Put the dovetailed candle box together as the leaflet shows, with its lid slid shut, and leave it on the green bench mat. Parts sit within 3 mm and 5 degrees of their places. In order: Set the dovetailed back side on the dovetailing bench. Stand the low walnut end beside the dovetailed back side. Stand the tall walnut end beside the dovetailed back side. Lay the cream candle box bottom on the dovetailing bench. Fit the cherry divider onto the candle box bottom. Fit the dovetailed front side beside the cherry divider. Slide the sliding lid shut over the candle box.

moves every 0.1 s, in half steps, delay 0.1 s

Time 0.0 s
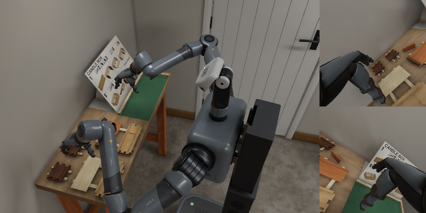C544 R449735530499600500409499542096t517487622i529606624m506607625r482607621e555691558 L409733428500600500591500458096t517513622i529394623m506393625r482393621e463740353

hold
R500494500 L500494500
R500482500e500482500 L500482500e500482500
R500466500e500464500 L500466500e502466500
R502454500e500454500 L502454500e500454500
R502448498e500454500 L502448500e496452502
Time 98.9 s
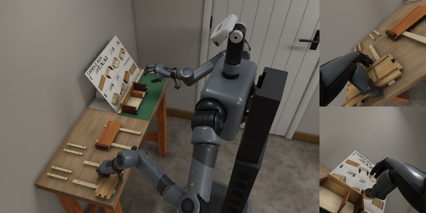C544 R478744565427565523438424519044t517517624i526577624m506577624r487540566e607715587 L434785430498600501596502470071t516498624i527410625m506410625r487460566e523726361

Lt502462496i499518500m500518497r500500497
Lt503462495i499520499m500520497r500500497
Lr500500497
Lr500500497
Lr500500497
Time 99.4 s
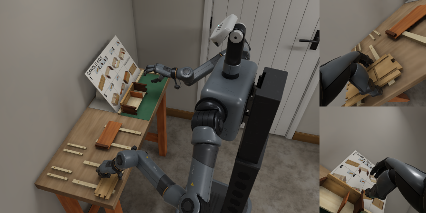C544 R478744565427565523438424519044t517517624i526577624m506577624r487540566e607715587 L434785430498600501596502470070t516496624i527411625m506410625r487460561e523726361

R500498494500498502500 L500494500
R497498480502496502500 L500486500r500499498
R493496458504496500500 L500468500
R490494430506494500500e474536493 L500448502500498500500
R487494410508490502500e464546487 L502434510502498496500r500499498
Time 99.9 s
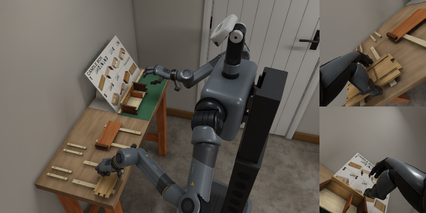C544 R476743556426563522438423515044t517517624i526577624m506577624r487540566e604720586 L434778431498600501596502471070t516496624i527411625m506410625r487459558e522724359

R485494400510488504500e457554481 L505426522502498492500
R483492396510488502500e451558477 L507428540504494488500
R483492396508488502500e447558473 L510438558505492482500
R483494396508488502500e443554468 L512452570507492478500
R483494396510488502500e441552464 L512460576509490476500
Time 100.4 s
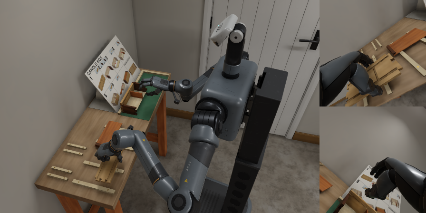C544 R472741527422560520439421501044t517517624i526577624m506577624r487540566e590735579 L437761443512599506597490476069t516496624i527411625m506410625r486458556e510721362

R485492396510488502500e439548460 L512466578509490474500
R485492396508488502500e437544456 L514466578509490474500
R485494396508488502500e437538452 L514466578509490474500
R485494396510488502500e437532448 L514466578509490474500
R485492394510488504500e436528444 L514466578509490476500
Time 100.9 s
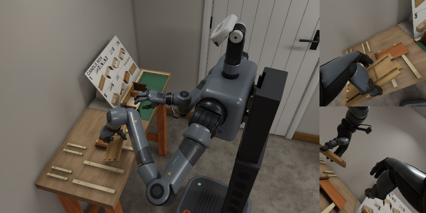C544 R467739498419557517441420487044t517517624i526577624m506577624r487540566e572747565 L441752465535592516593467484069t516496624i527411625m506410625r486458556e492725376

R485492396508488504500e436522442 L514468578507490476500
R485492400508488502500e440516442 L514470574507492476500t505463495r500499500
R485494408508488500500e446510443 L512474564507492480500
R490494422506490502500e459506453 L509478550508494484500
R495496448504494502500e473502469 L507486532506496490500
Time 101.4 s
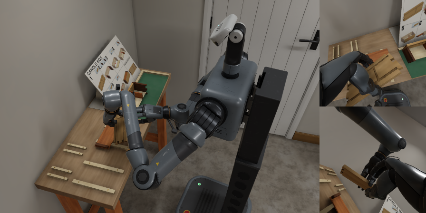C544 R463738474417554514444421476044t517517624i526577624m506577624r487540566e559751552 L445744483551583525586451488069t517497624i527411625m506411625r486457556e482727390

R497498472502496500500 L505492518502498496500
hold
L500498502500500500500
hold
R500500500
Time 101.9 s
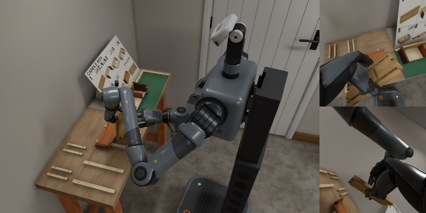C544 R463737469416553513445421473044t517517624i526577624m506577624r487540566e555752548 L446743486553580527585448489069t517497624i527411625m506411625r486457556e480727395

hold
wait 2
R494504502t500505500i500496500m500495500
R486510504500498500500
R472518507500496500500t500505500i500496500m500495500
R462526509t500504500i500496500m500495500 Lt502463495
